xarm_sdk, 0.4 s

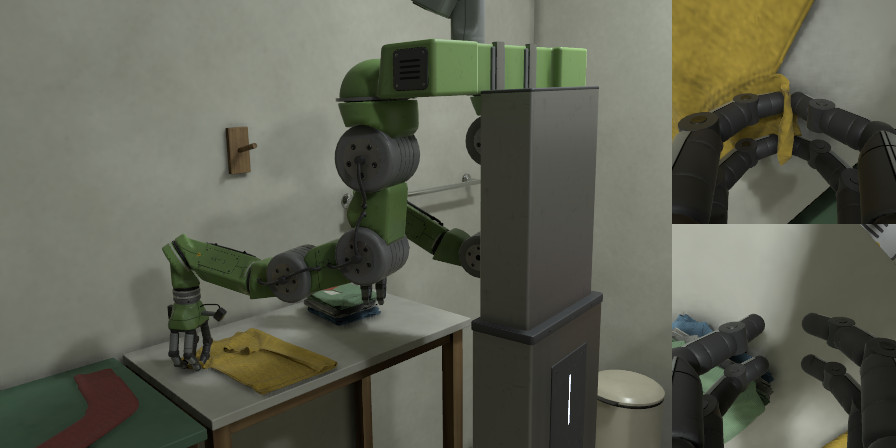R 388 -132 90, 0 0 -100, -56 83 0, 27, tips 18 -21 146, 18 21 146, -18 21 147, -18 -21 147. L 557 300 11, 1 0 -100, -44 90 0, 0, tips 18 10 143, 18 -5 142, -18 -8 142, -18 8 143. Base. Camera -605 999 579, 69 -70 -20, -72 -70 -4
right.set_servo_cartesian([387.5, -131.6, 89.7, -179.9, -0.2, -146.0])
right.set_gripper_position(179)
right.move_thumb(18.5, -21.4, 146.5)
right.move_index(18.4, 21.3, 146.5)
right.move_middle(-18.4, 21.4, 146.8)
right.move_ring(-18.4, -20.8, 146.9)
left.set_servo_cartesian([556.7, 300.2, 11.4, 180.0, 0.4, -154.1])
left.set_gripper_position(0)
left.move_thumb(18.1, 9.7, 143.0)
left.move_index(18.4, -5.3, 141.7)
left.move_middle(-18.4, -8.4, 142.4)
left.move_ring(-18.4, 7.8, 142.5)
base.move(0.0, 0.0, 0.0)

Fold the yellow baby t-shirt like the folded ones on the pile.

right.set_servo_cartesian([387.6, -131.5, 89.7, -179.9, -0.2, -146.0])
right.move_thumb(18.5, -21.4, 146.4)
right.move_index(18.4, 21.4, 146.4)
right.move_middle(-18.4, 21.5, 146.8)
right.move_ring(-18.4, -21.3, 146.8)
left.set_servo_cartesian([557.1, 297.2, 7.6, 180.0, 0.0, -154.2])
left.move_thumb(18.1, -13.0, 130.2)
left.move_index(18.4, 24.2, 122.2)
left.move_middle(-18.4, 25.2, 120.7)
left.move_ring(-18.4, -25.9, 120.7)
